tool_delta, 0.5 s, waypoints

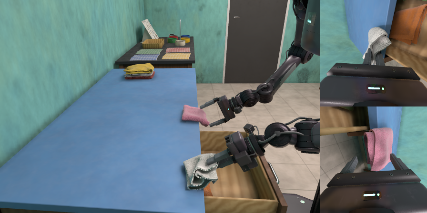R 210 526 1046, -88 46 11, -45 -89 6, 98. L 143 471 603, -84 53 11, 52 85 -7, 12. Base. Camera 1285, -2 41 91, 100 4 0

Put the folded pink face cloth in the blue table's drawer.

R501506512500500500500 L500496497497500500495 B500500500
